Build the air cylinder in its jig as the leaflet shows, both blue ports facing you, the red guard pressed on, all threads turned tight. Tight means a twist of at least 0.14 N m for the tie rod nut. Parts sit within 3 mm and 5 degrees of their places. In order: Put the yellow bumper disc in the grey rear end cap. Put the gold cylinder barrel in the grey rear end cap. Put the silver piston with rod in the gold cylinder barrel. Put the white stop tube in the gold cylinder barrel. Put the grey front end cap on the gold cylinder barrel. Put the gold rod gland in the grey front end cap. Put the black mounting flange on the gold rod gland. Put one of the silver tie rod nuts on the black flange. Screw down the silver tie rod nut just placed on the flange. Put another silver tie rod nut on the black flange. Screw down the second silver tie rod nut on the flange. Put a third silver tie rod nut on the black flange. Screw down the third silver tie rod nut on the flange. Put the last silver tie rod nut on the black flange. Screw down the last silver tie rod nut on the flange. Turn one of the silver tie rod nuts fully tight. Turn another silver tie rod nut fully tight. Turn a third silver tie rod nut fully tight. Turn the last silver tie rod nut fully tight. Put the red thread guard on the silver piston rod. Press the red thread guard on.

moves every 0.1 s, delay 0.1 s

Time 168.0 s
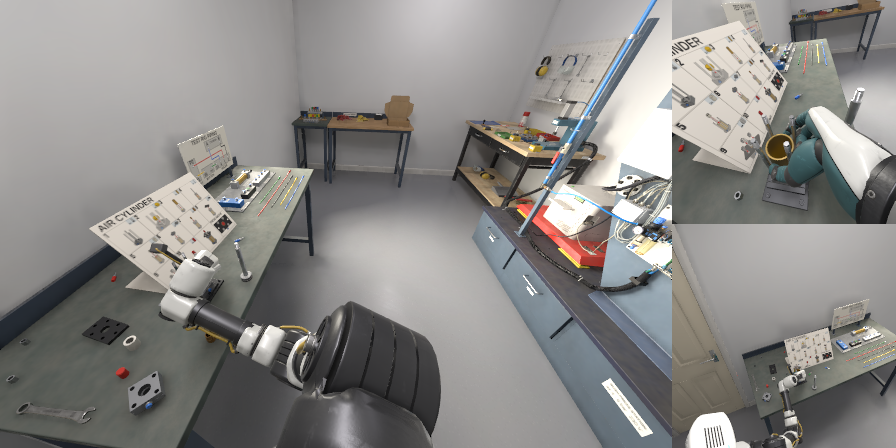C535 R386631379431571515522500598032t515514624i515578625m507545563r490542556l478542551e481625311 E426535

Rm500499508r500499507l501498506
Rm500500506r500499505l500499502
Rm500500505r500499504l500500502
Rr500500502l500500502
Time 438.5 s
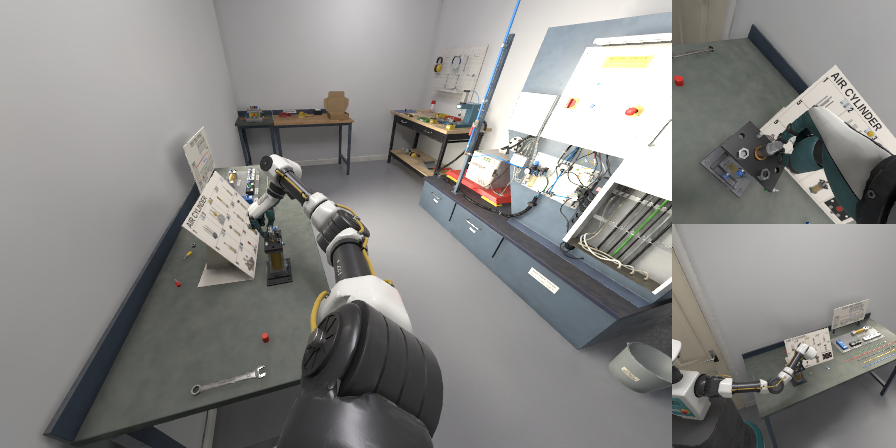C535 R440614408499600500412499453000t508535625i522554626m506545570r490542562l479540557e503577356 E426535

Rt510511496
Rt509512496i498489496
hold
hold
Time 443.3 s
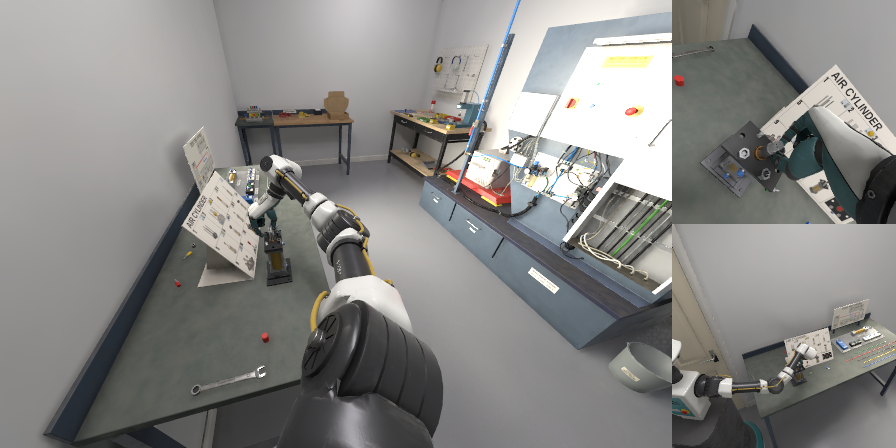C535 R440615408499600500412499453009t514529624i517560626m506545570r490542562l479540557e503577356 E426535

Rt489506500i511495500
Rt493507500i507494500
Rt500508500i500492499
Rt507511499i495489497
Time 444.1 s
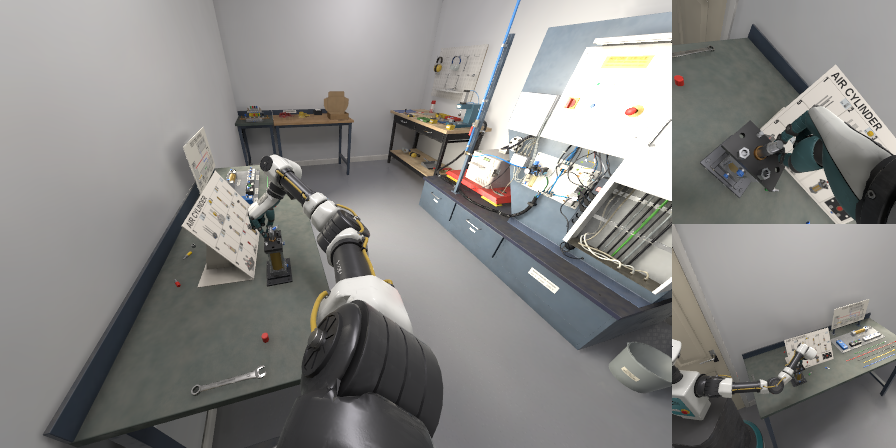C535 R440614408499600500412499453000t507537625i524552626m506545570r490542562l479540557e503577356 E426535

Rt510509497
Rt510510496i496491495
Rt510511496
Rt510512496
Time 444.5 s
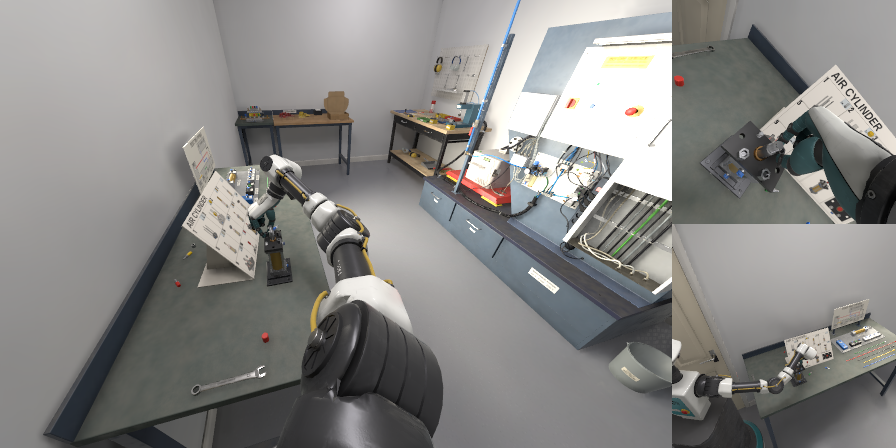C535 R440615408499600500412499453001t510534624i520555626m506545570r490542562l479540557e503577356 E426535

Ri499488496
hold
Rt503499500i498502500
Rt501496500i499504500
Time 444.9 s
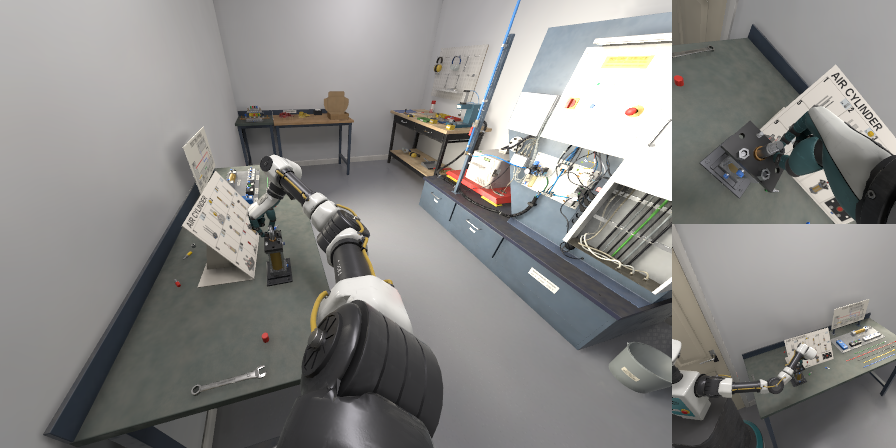C535 R440615408499600500412499453003t515533625i516557626m506545570r490542562l479540557e503577356 E426535

Rt500496499i499505499
Rt496497499i503503499
Rt492500500i508500500
Rt489504500i511496500
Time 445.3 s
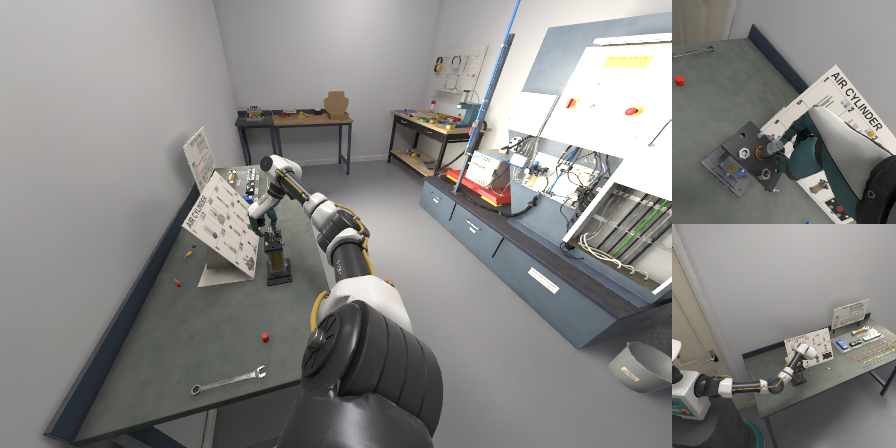C535 R440615408499600500412499453009t514529624i517560625m506545570r490542562l479540557e503577356 E426535

Rt490506500i509494500
Rt497508499i503493499
Rt505510499i497490498
Rt510512499i494488497
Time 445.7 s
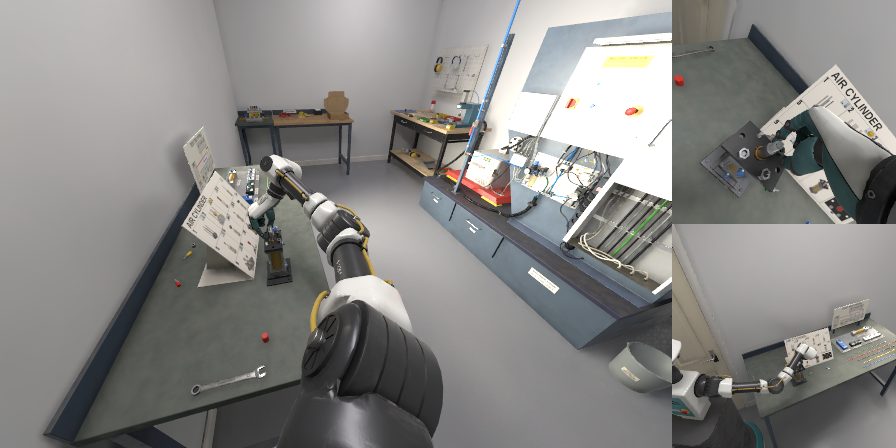C535 R440615408499600500412499453000t504536624i527554625m506545570r490542562l479540557e503577356 E426535

Rt511507500i495491498
Rt510507499i496493497
Rt511507498
Ri497492496
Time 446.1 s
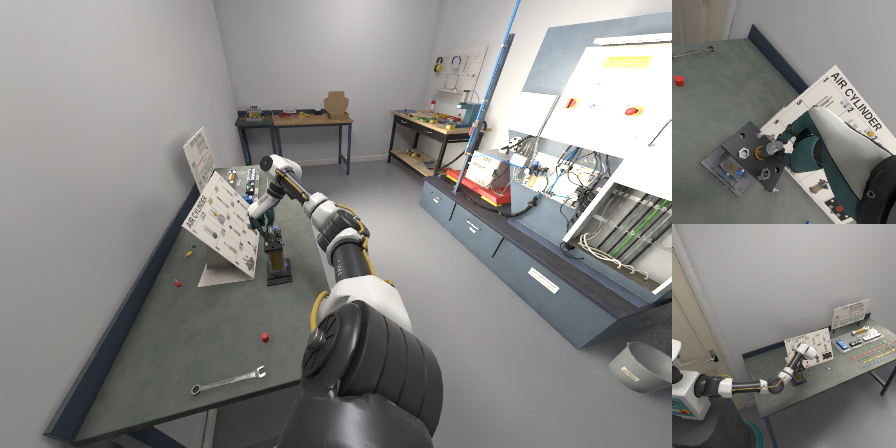C535 R440614408499600500412499453000t507536625i523552626m506545570r490542562l479540557e503577356 E426535

Rt511510497i497491496
Rt510511496i496490496
hold
Rt509512496
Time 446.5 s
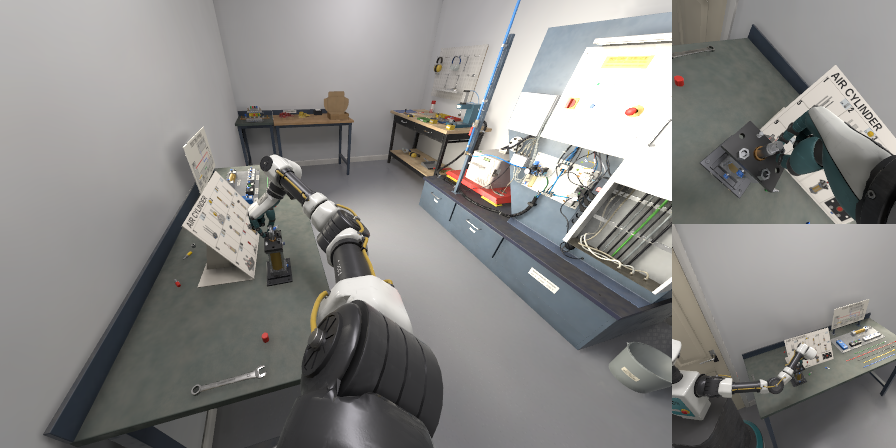C535 R440615408499600500412499453001t510534625i519555626m506545570r490542562l479540557e503577356 E426535

hold
Rt504500500i498501500
Rt503497500i498504500
Rt503496499i499505499
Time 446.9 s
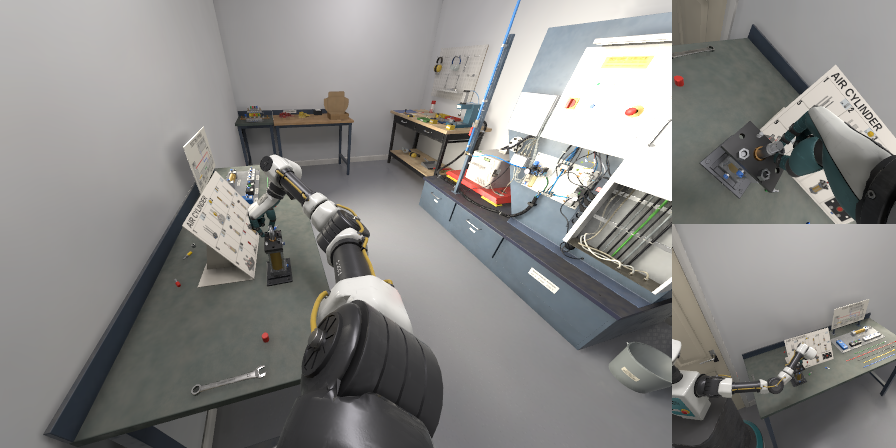C535 R440615408499600500412499453005t515532625i516558626m506545570r490542562l479540557e503577356 E426535

Rt499497499i501503499
Rt494499500i506501500
Rt489503500i510498500
Rt488506500i510495500
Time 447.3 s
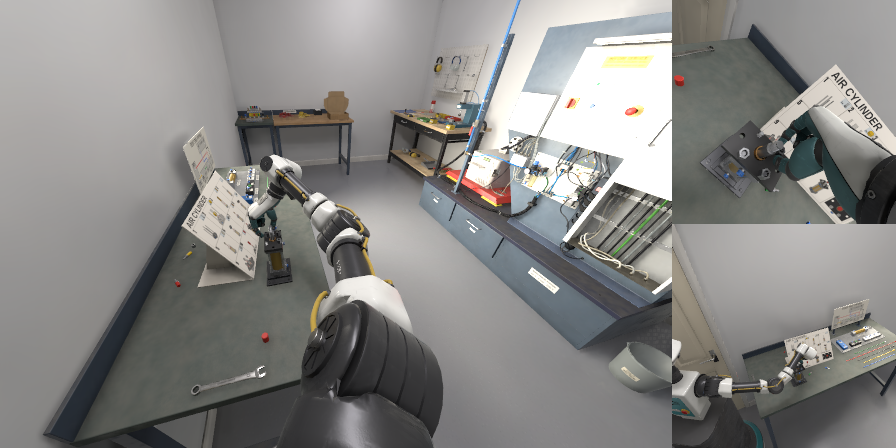C535 R440615408499600500412499453008t510530624i522560626m506545570r490542562l479540557e503577356 E426535

Rt494507500i506494500
Rt502509500i499491499
Rt509511499i495488497
Rt510511498i494487496
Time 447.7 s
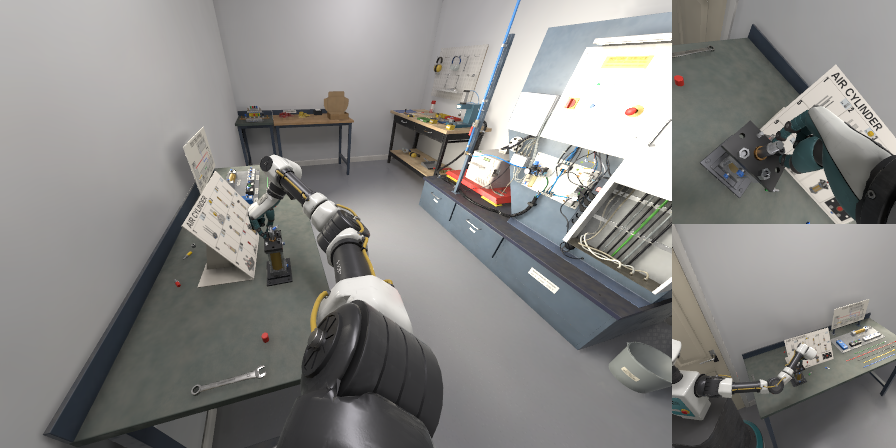C535 R440615408499600500412499453000t505537624i525551625m506545570r490542562l479540557e503577356 E426535

Rt511507498i496493497
Ri496493497
Rt511507498
Rt510509497i496492496
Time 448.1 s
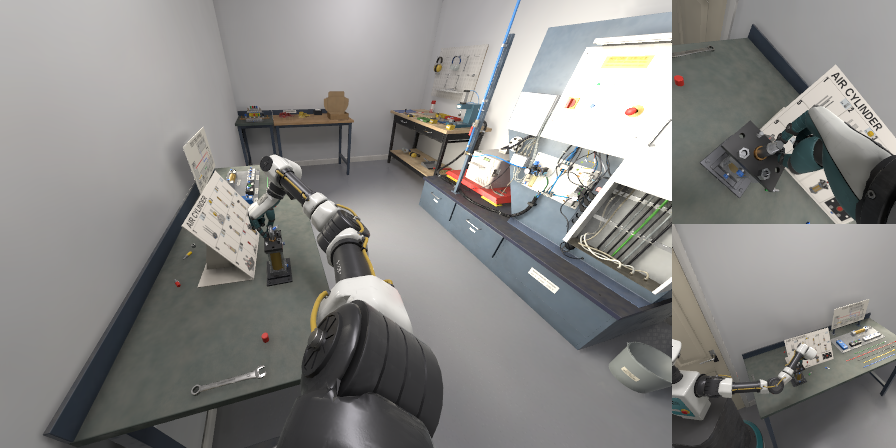C535 R440615408499600500412499453000t508535624i523553626m506545570r490542562l479540557e503577356 E426535

Rt510510497
Rt510511496i497490495
Rt509512496i497489496
Ri499488496
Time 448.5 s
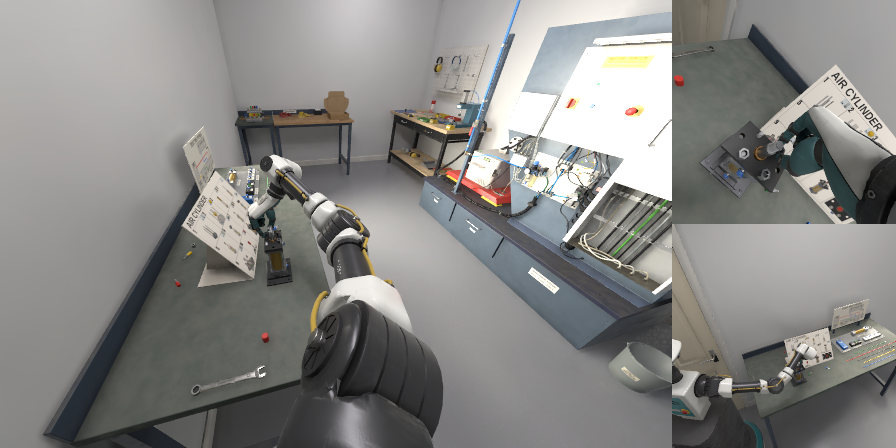C535 R440615408499600500412499453002t512534624i518556626m506545570r490542562l479540557e503577356 E426535

Rt507513496i500488496
Rt502498500i500502500
Rt502495500i499505500
Rt500496500
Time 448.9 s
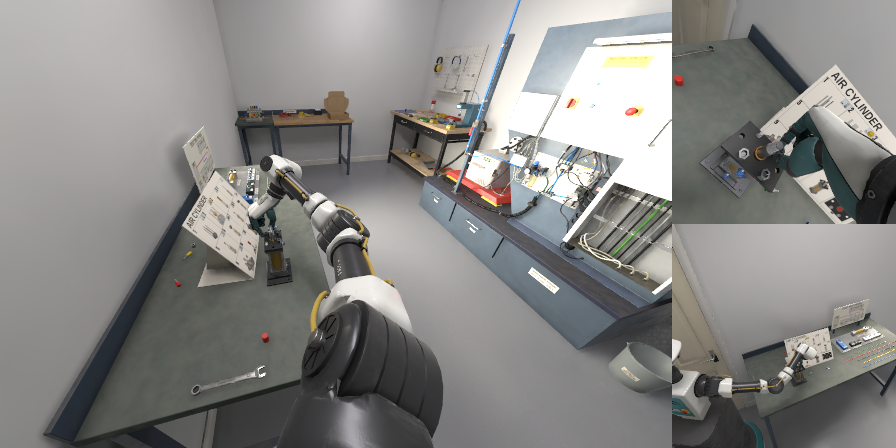C535 R440615408499600500412499453004t515532625i516557626m506545570r490542562l479540557e503577356 E426535

R501499498t496498500i504502500
Rt490502500i508499500
Rt488505500i511496500
Rt492506499i508494499
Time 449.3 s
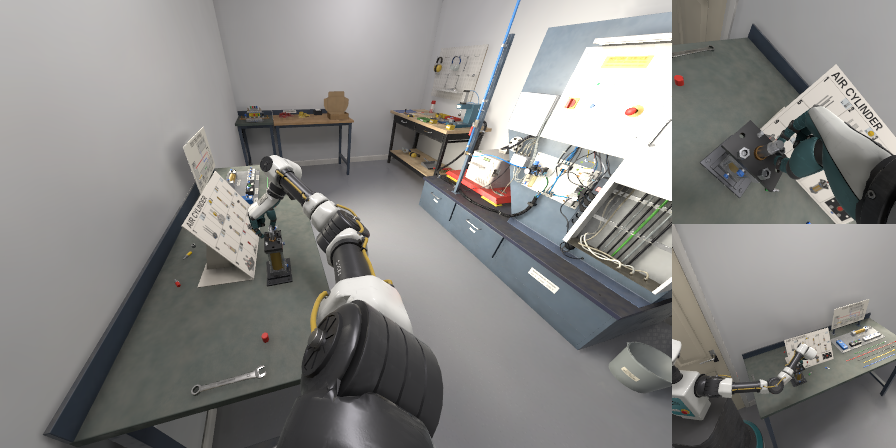C535 R440615408499600500412499453006t507531625i524559626m506545570r490542562l479540557e503577356 E426535

Rt499508499i502492499
Rt506510498i496489497
Rt510512498i494487496
Rt511507499i496492497
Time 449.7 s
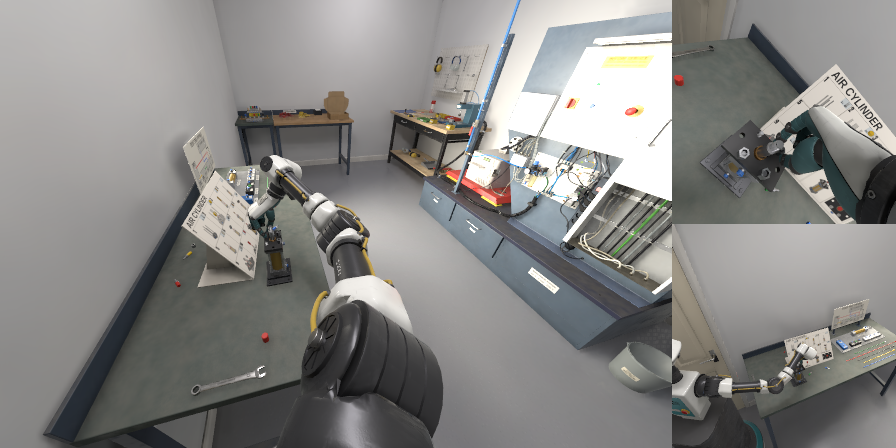C535 R440615408499600500412499453000t506537624i525551625m506545570r490542562l479540557e503577356 E426535

Ri496493497
hold
R501498497t510509497i496492496
Rt510510497
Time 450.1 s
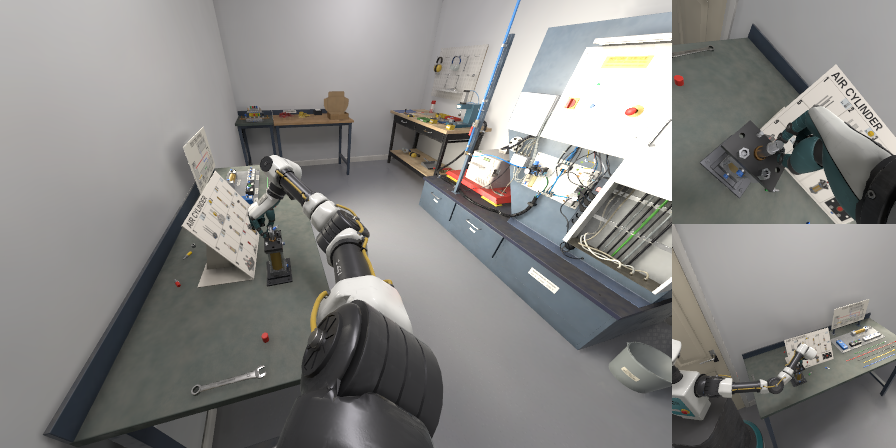C535 R440615408499600500412499453000t508535625i522553626m506545570r490542562l479540557e503577356 E426535

Rt510511496i496490496
Rt510512496
hold
Rt508513496
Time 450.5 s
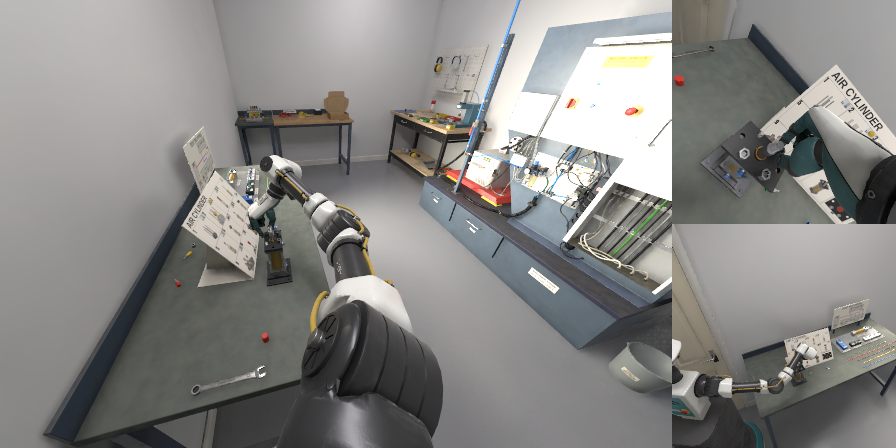C535 R440615408499600500412499453002t513534624i516556626m506545570r490542562l479540557e504577356 E426535

Rt503499500i499501500
Rt502496500i499504500
Rt501495499i499505499
Rt497497499i502503499
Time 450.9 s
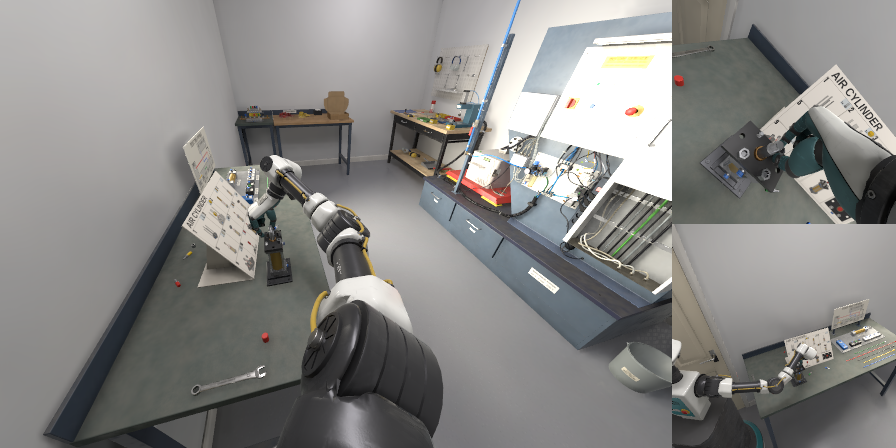C535 R440615408499600500412499453007t516530624i516559626m506545570r490542562l479540557e504577356 E426535

Rt492500500i507501500
Rt489504500i511497500
Rt490506500i510494500
Rt496507500i504493500
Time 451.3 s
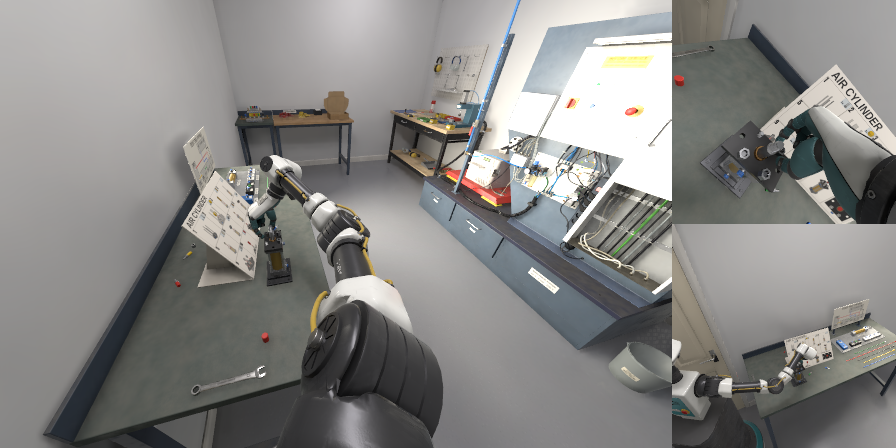C535 R440615408499600500412499453004t505532624i526558626m506545570r490542562l479540557e504577356 E426535

Rt504509499i498491498
Rt509512498i494488496
Rt511508499i495491497
hold
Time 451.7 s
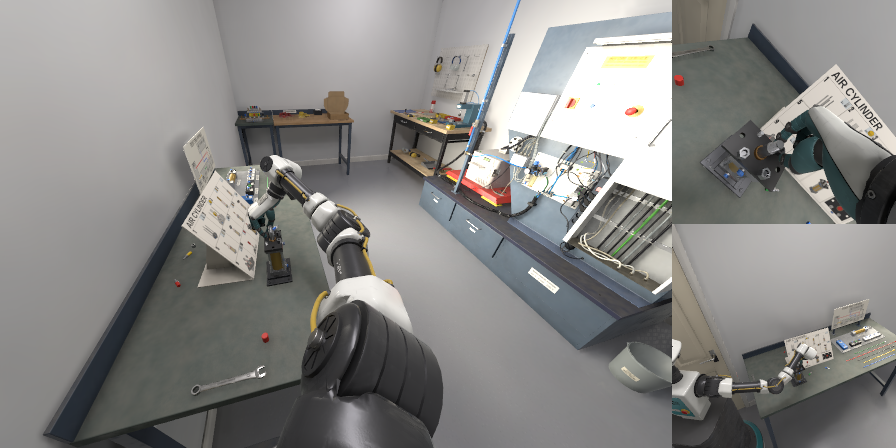C535 R440615408499600500412499453000t506537624i524552625m506545570r490542562l479540557e504577356 E426535

Rt510507499
Rt510509498i496492497
Rt510509497i496491496
Rt510510496
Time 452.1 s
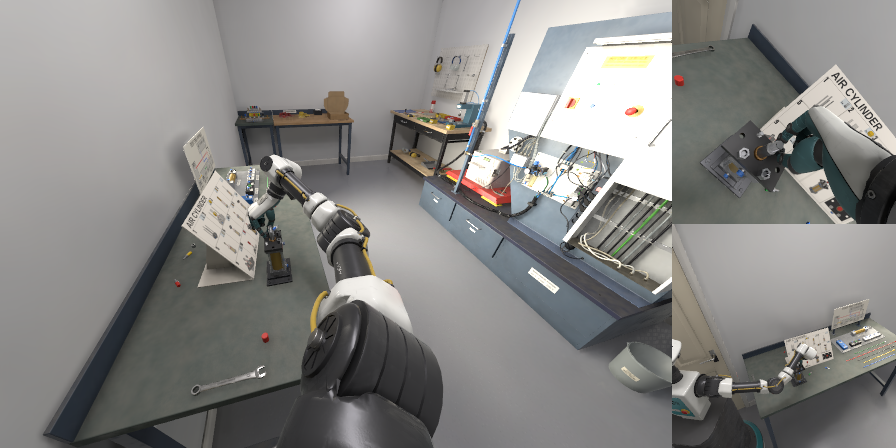C535 R440615408499600500412499453000t509535625i521554626m506545570r490542562l479540557e504577356 E426535

Rt510512496i497490496
hold
Rt509513496
Rt504500500i498501500
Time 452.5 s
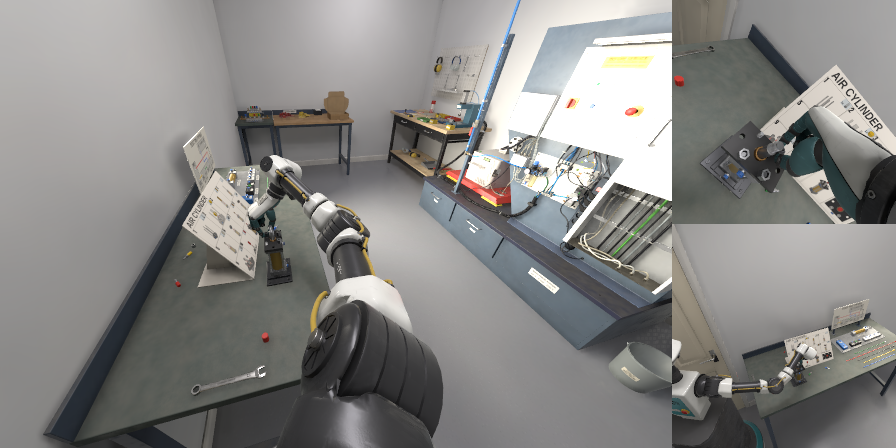C535 R440615408499600500412499453002t513533625i517556626m506545570r490542562l479540557e504577356 E426535

Rt503498500i499503500
Rt502496499i499505499
Rt500497499i501503499
Rt494498500i505502500
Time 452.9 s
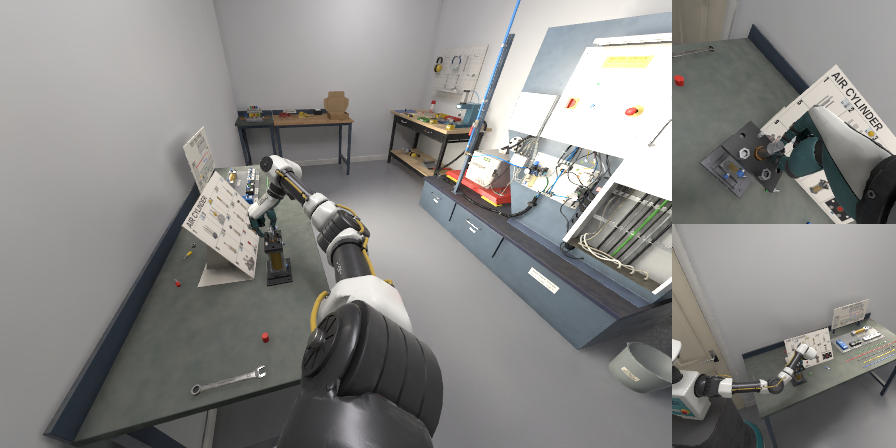C535 R440615408499600500412499453007t516531624i516559626m506545570r490542562l479540557e504577356 E426535

Rt490502500i509499500
Rt488505500i510495500
Rt493507500i507494500
Rt500508499i500492499
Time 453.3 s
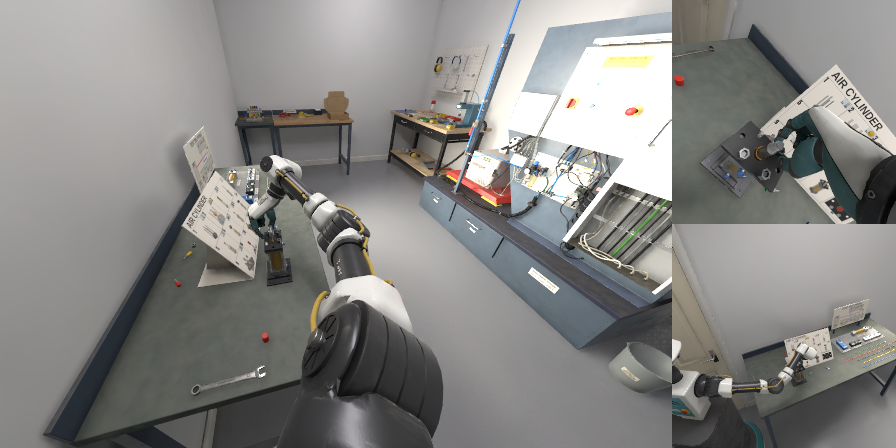C535 R440615408499600500412499453003t504533624i527557626m506545570r490542562l479540557e504577356 E426535

Rt507511498i495489497
Rt510512498i494487496
Rt511507499i496492498
Ri497493497
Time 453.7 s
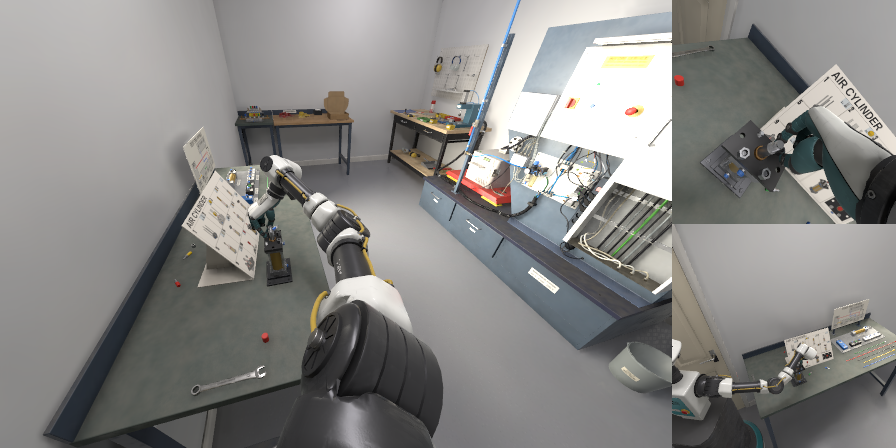C535 R440615408499600500412499453000t506537624i524552626m506545570r490542562l479540557e504577356 E426535

Rt511508498
Ri497492496
Rt510510497
Rt510511496i496490496
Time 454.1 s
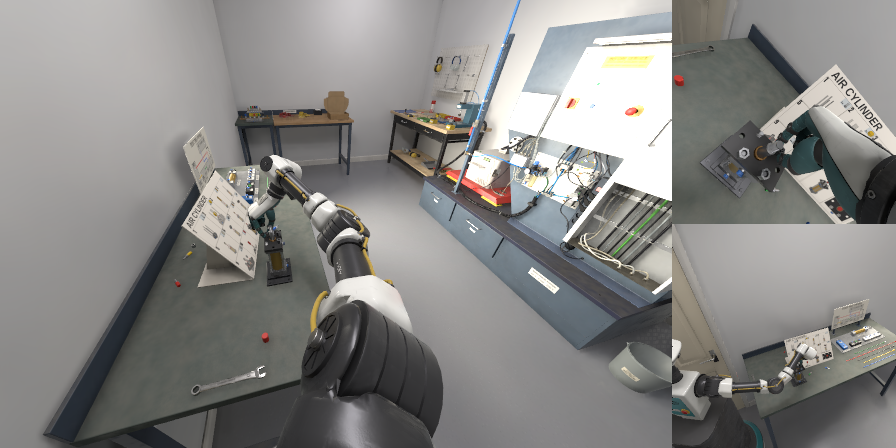C535 R440615408499600500412499453000t509535625i522554626m506545570r490542562l479540557e504577356 E426535

Rt510512496
hold
hold
Rt503499500i499502500
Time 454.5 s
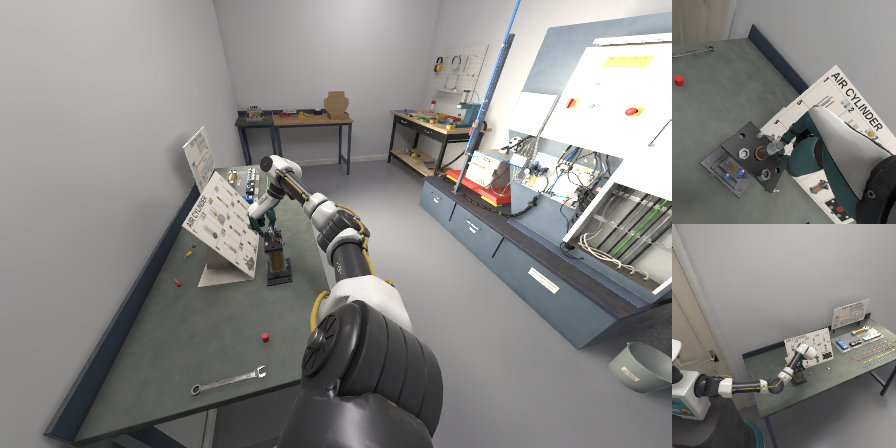C535 R440615408499600500412499453002t513533625i517556626m506545570r490542562l479540557e504577356 E426535

Rt503496500i499505500
Rt501496499
R501499498t497497499i503503499
Rt491500500i507500500
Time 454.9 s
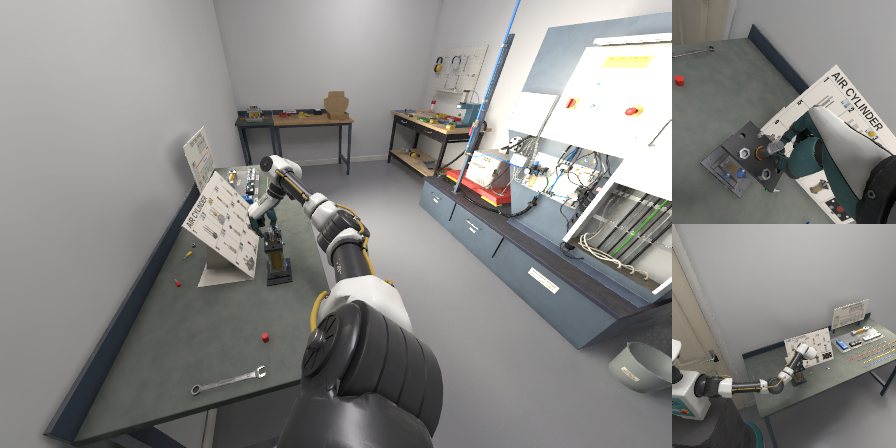C535 R440615408499600500412499453008t515529624i516560626m506545570r490542562l479540557e504577356 E426535

Rt488504500i510496500
Rt490506500i509495500
Rt497508499i503493499
Rt505510499i497490498
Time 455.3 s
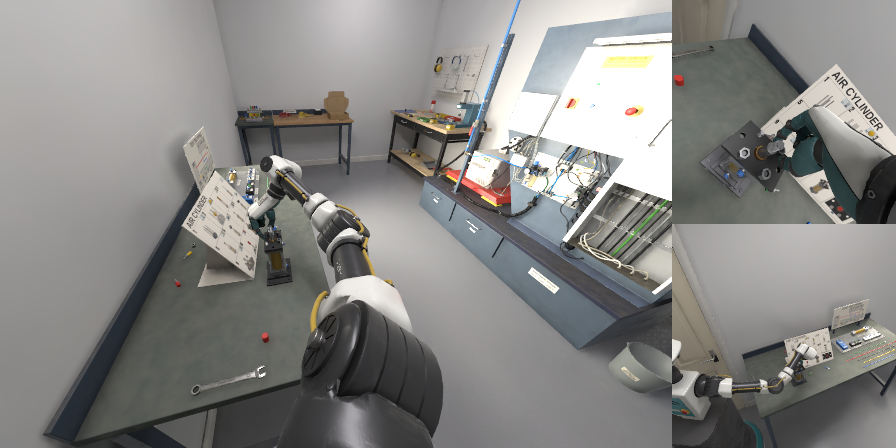C535 R440615408499600500412499453002t503533624i527556626m506545570r490542562l479540557e503577356 E426535

Rt510512498i494487496
Rt511507499i495491497
Ri497493497
Rt510507498i497493497
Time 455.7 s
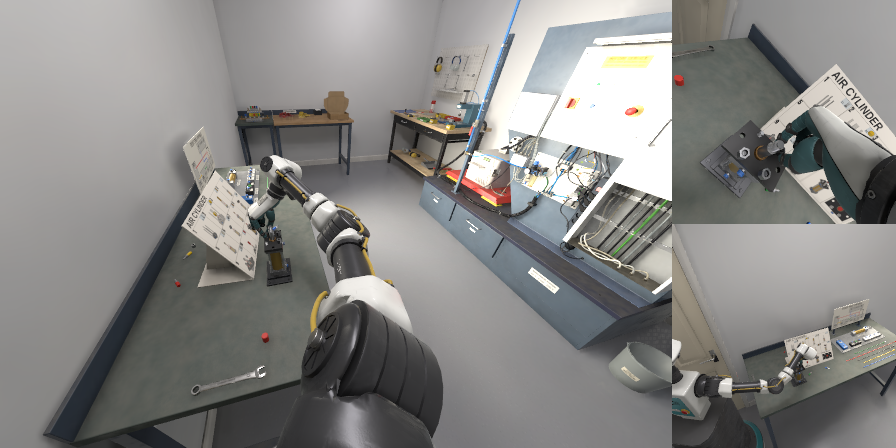C535 R440615408499600500412499453000t506537624i523552626m506545570r490542562l479540557e503577356 E426535

Rt510509498
Rt510510497i496491496
Rt510511497
Rt510511496
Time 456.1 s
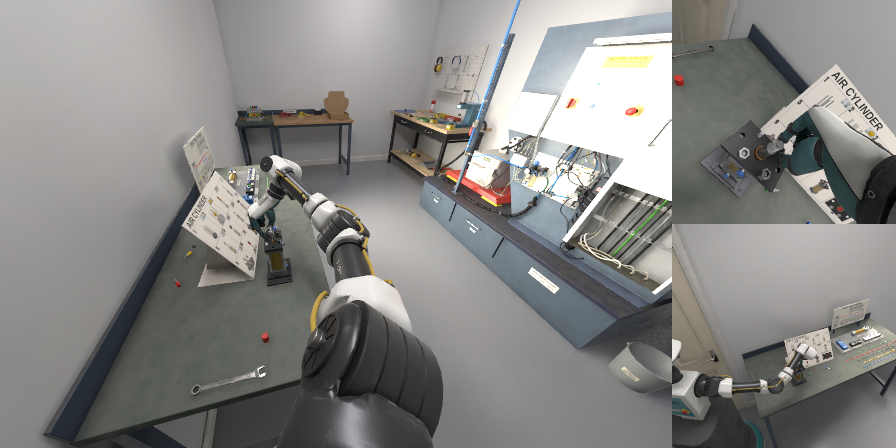C535 R440615408499600500412499453001t510534625i519555626m506545570r490542562l479540557e503577356 E426535

Rt509512496i499488496
hold
Rt504499500i498501500
Rt503497500i498503500
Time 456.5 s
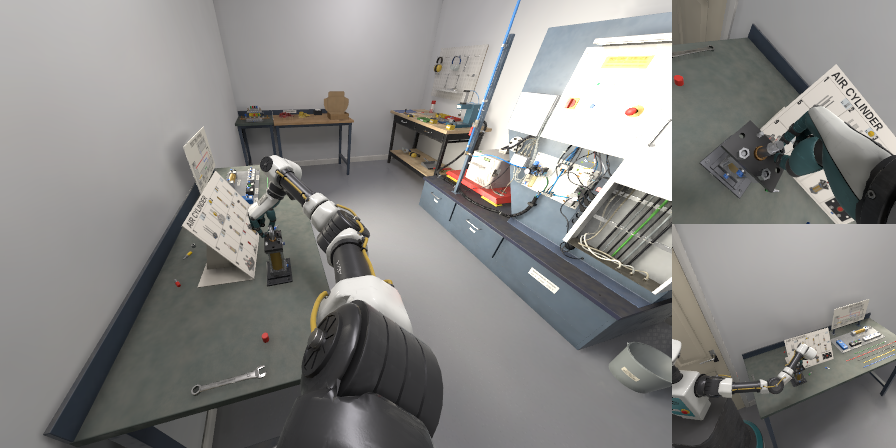C535 R440615408499600500412499453003t514533625i517556627m506545570r490542562l479540557e503577356 E426535

Rt502496499i498505499
Rt499497499i501503499
Rt493499500i506501500
Rt489503500i510498500
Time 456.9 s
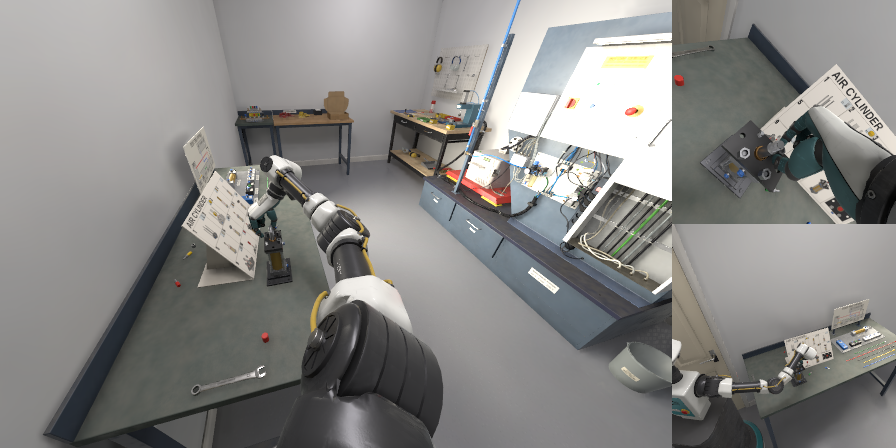C535 R440615408499600500412499453008t515529624i516560626m506545570r490542562l479540557e503577356 E426535

Rt489506500i510495500
Rt494507500i505494500
Rt502509500i499491499
Rt509511499i495488497
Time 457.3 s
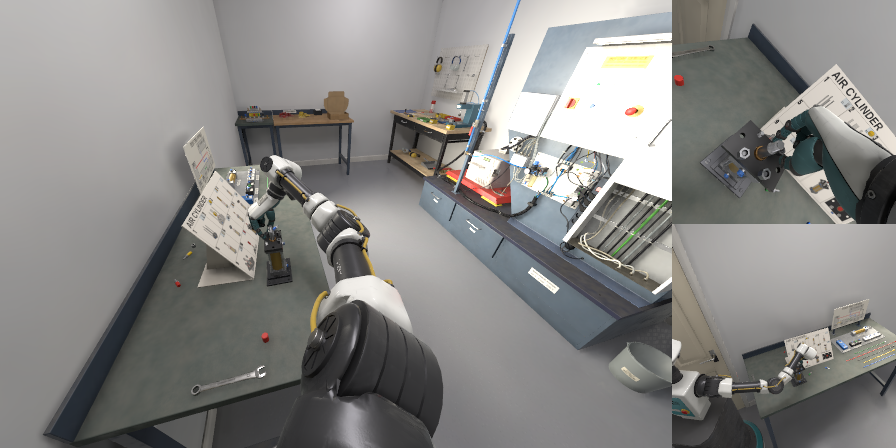C535 R440615408499600500412499453000t504535624i527555626m506545570r490542562l479540557e503577356 E426535

Rt510511498i494488496
Rt511507499i496493497
hold
Rt510508498
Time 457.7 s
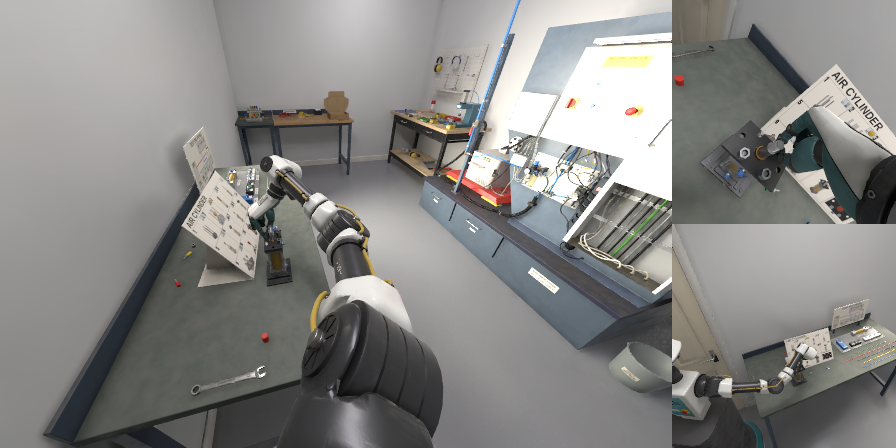C535 R440615408499600500412499453000t507536625i523553626m506545570r490542562l479540557e503577356 E426535

Rt511509497i497491496
Rt510510496i496490495
Rt510511496
Rt509512496i497489496
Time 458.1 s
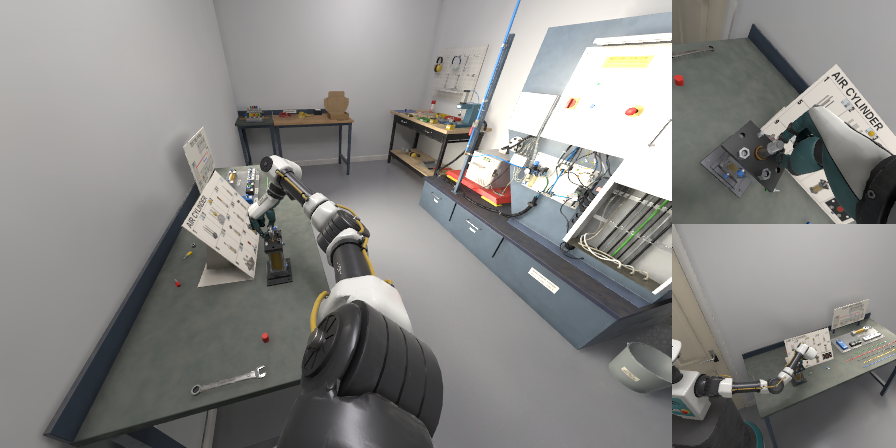C535 R440615408499600500412499453001t510534625i520555626m506545570r490542562l479540557e503577356 E426535

hold
Rt508513496
Rt503498500i500502500
Rt502495499i500505499
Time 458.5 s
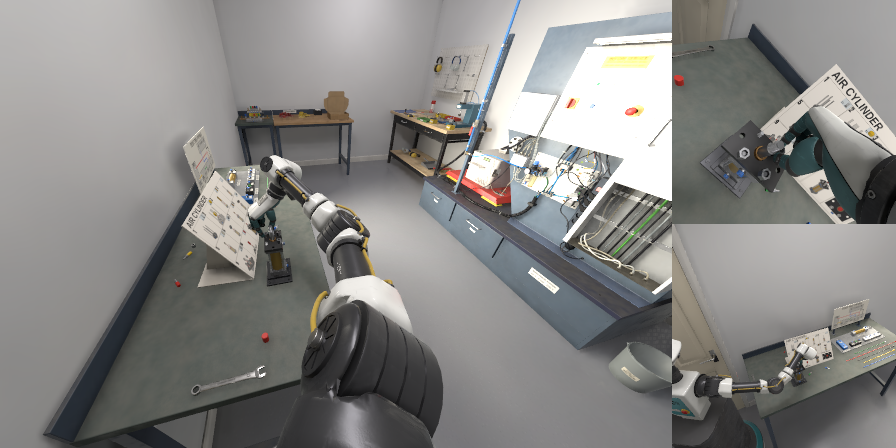C535 R440615408499600500412499453003t515533625i516557626m506545570r490542562l479540557e503577356 E426535

Rt500495499
Rt495498500i503502500
Rt490501500i508499500
Rt488505500i511495500
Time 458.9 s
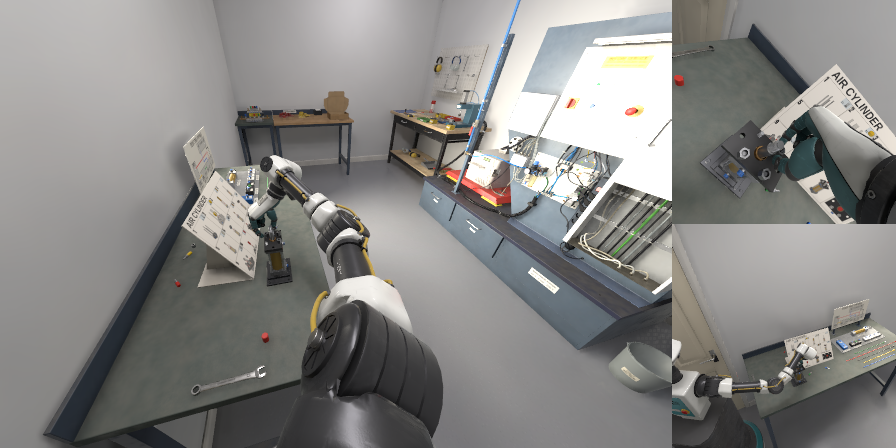C535 R440615408499600500412499453009t511529624i519560626m506545570r490542562l479540557e503577356 E426535

Rt492507500i508494500
Rt499508499i502493499
Rt506511499i496489498
Rt510512498i494487496
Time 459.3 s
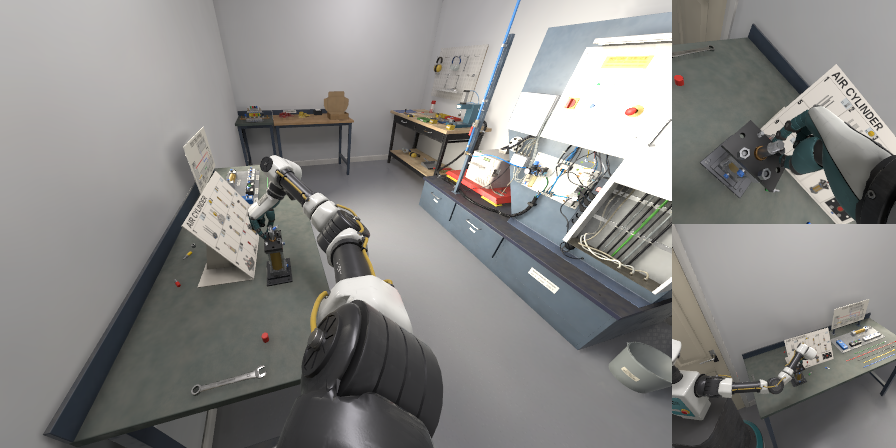C535 R440615408499600500412499453000t505537624i526552625m506545570r490542562l479540557e503577356 E426535

Rt511507499i496492497
Ri496493497
Rt510507498
Rt510509497i496492496
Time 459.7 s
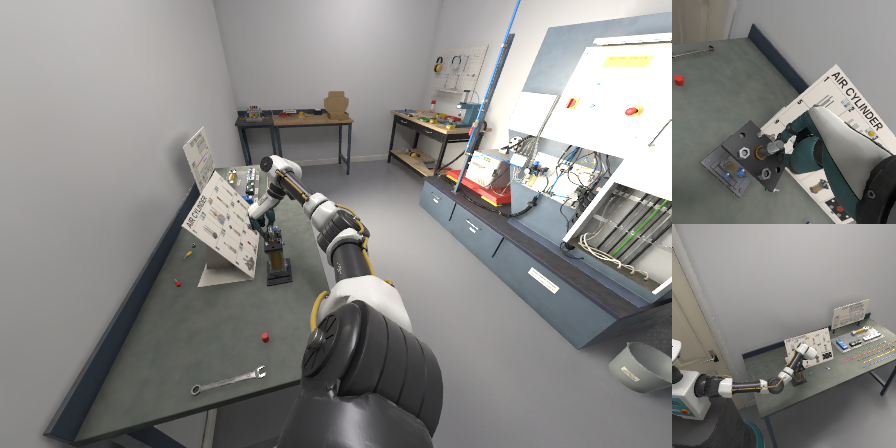C535 R440615408499600500412499453000t508536624i523553626m506545570r490542562l479540557e503577356 E426535

Rt510510497
Rt510511497i496490496
Rt510512496
hold
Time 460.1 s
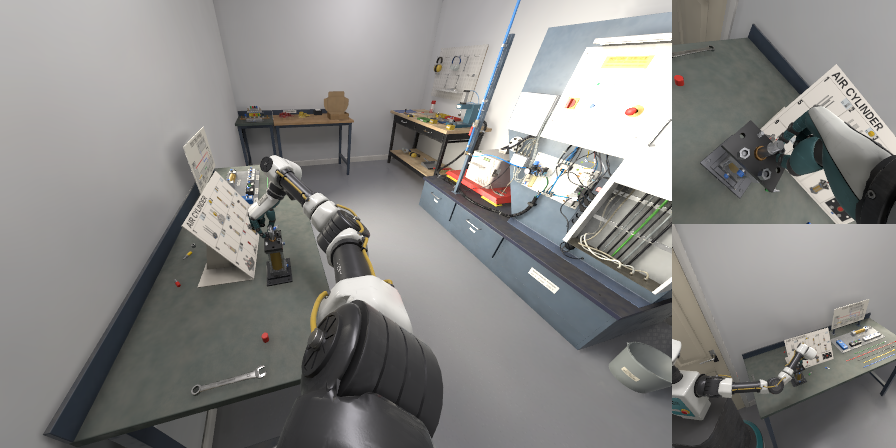C535 R440615408499600500412499453001t511534625i519556626m506545570r490542562l479540557e503577356 E426535

hold
Rt503499500i499501500
Rt502496500i499504500
Rt502495499i499504499
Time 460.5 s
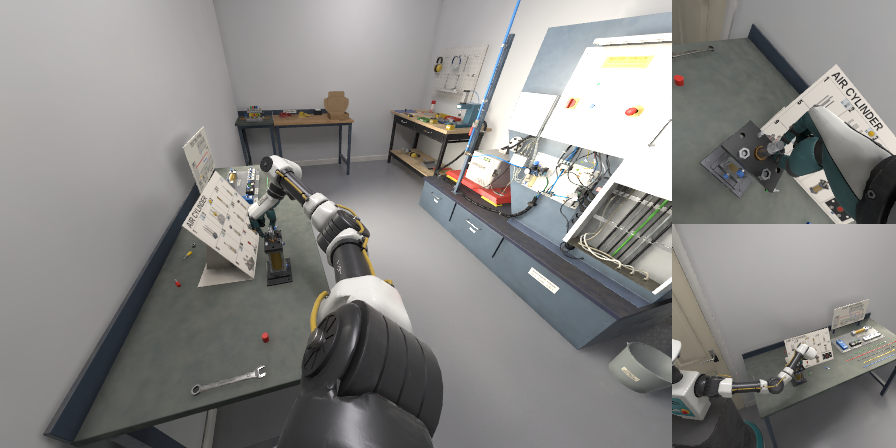C535 R440615408499600500412499453004t515532625i516558627m506545570r490542562l479540557e503577356 E426535

Rt498497499i502503499
Rt493500500i507501500
Rt488504500i510497500
Rt489506500i510495500
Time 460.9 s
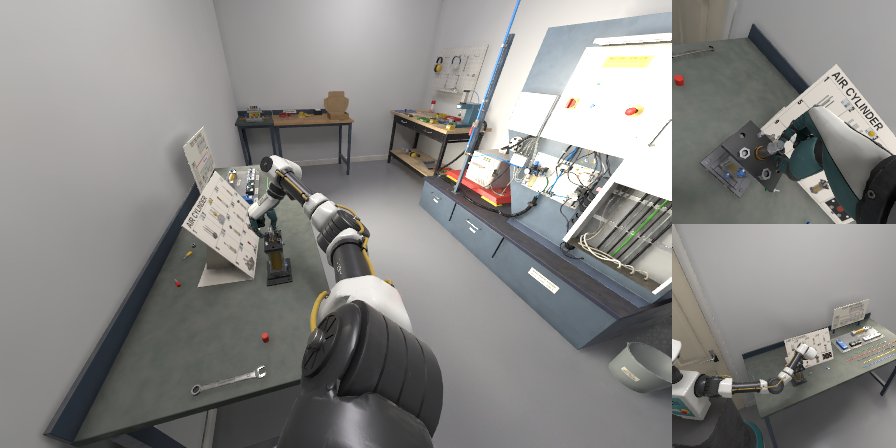C535 R440615408499600500412499453007t509530624i522560626m506545570r490542562l479540557e503577356 E426535

Rt495507500i504493500
Rt504509499i498491498
Rt509512498i494487496
Rt512508499i495491497
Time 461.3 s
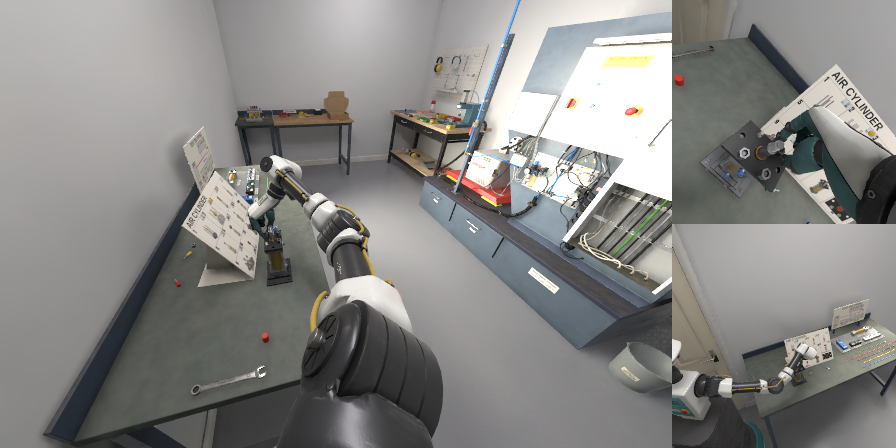C535 R440615408499600500412499453000t505537624i525552625m506545570r490542562l479540557e503577356 E426535

hold
hold
Rt510508498i497492497
Rt510509497i496491496
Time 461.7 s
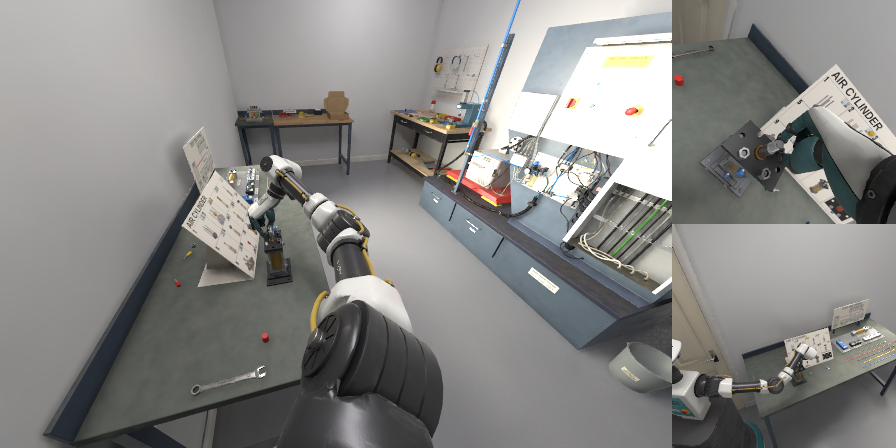C535 R440615408499600500412499453000t508536625i523553626m506545570r490542562l479540557e503577356 E426535

Rt510510496
Rt510511496i497490495
Rt509512496
Ri499488496
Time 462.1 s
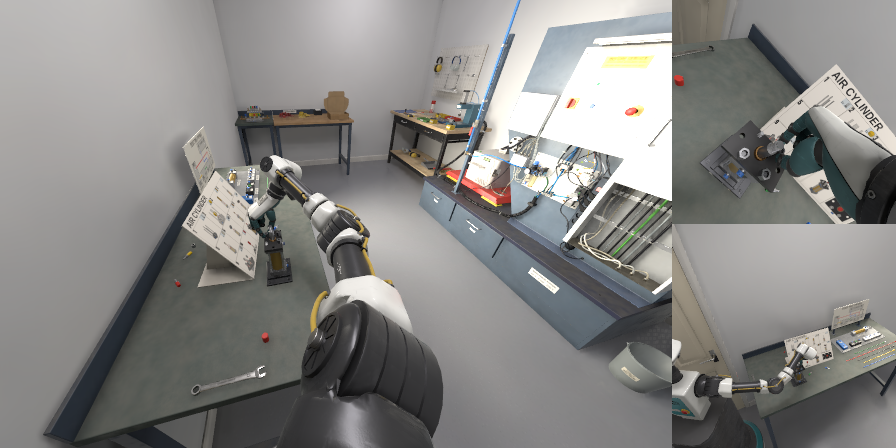C535 R440615408499600500412499453001t511534624i519555626m506545570r490542562l479540557e503577356 E426535

Rt504500500i498501500
Rt504497500i498503500
Rt502495500i498505500
Rt500497499i500503499
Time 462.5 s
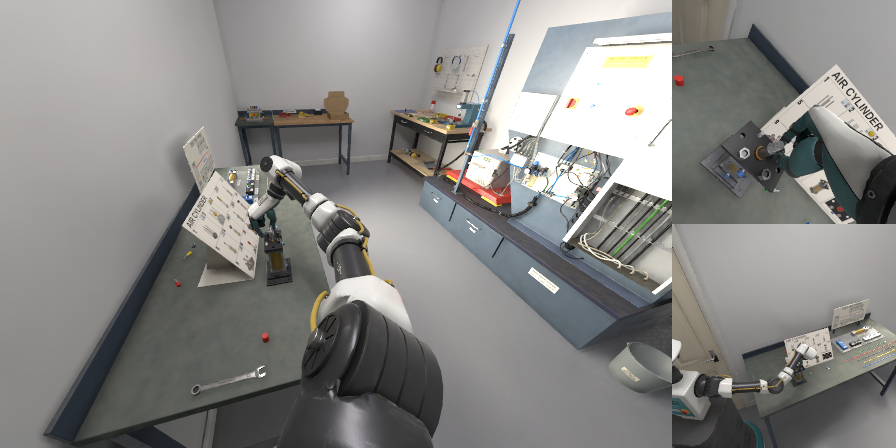C535 R440615408499600500412499453006t516531624i516559626m506545570r490542562l479540557e503577356 E426535

Rt494499500i505502500
Rt490502500i509498500
Rt488505500i510495500
Rt493507500i507494500
